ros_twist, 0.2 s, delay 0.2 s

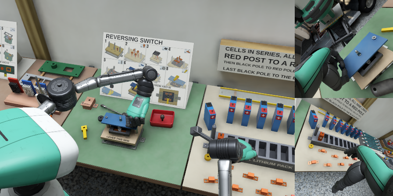R 535 -308 1069, 0 0 -100, 100 0 0, 96, tips 15 -12 123, 21 106 124, 4 106 125, -13 107 122, -28 104 102. L 528 119 947, 0 -1 -100, 98 21 0, 0, tips 18 -35 107, 19 -56 108, 7 -45 62, -10 -43 56, -22 -42 51. Base. Camera -41 -550 1926, 50 52 -69, 68 -73 -5

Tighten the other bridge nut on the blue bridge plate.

right_twist: {linear: {x: 0.000, y: 0.000, z: 0.000}, angular: {x: 0.00, y: 0.00, z: 0.00}}
right_gripper: {position: 0.096}
right_thumb: {thumb_x: 0.000, thumb_y: 0.000, thumb_z: 0.000}
right_index: {index_x: 0.000, index_y: 0.000, index_z: 0.000}
right_middle: {middle_x: 0.000, middle_y: 0.000, middle_z: 0.000}
right_ring: {ring_x: 0.000, ring_y: 0.000, ring_z: 0.000}
right_little: {little_x: 0.000, little_y: 0.000, little_z: 0.000}
left_twist: {linear: {x: -0.001, y: 0.006, z: 0.000}, angular: {x: 0.00, y: -0.01, z: -0.88}}
left_gripper: {position: 0.000}
left_thumb: {thumb_x: 0.000, thumb_y: 0.000, thumb_z: 0.000}
left_index: {index_x: 0.000, index_y: 0.000, index_z: 0.000}
left_middle: {middle_x: 0.000, middle_y: 0.000, middle_z: 0.000}
left_ring: {ring_x: 0.000, ring_y: 0.000, ring_z: 0.000}
left_little: {little_x: 0.000, little_y: 0.000, little_z: 0.000}
cmd_vel: {linear: {x: 0.000, y: 0.000}, angular: {z: 0.00}}
